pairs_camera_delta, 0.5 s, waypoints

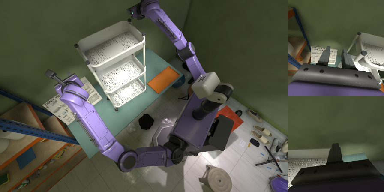R -89 -512 777, -60 -39 69, 73 -63 28, 0. L -368 -86 603, -59 -43 68, 75 -60 27, 38. Base. Camera 1259, -2 -44 -90

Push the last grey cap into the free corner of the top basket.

R: position x=-5 y=+13 z=+30 | L: position x=+0 y=+0 z=+0 | base forward=+0 left=+0 turn_left=+0.0
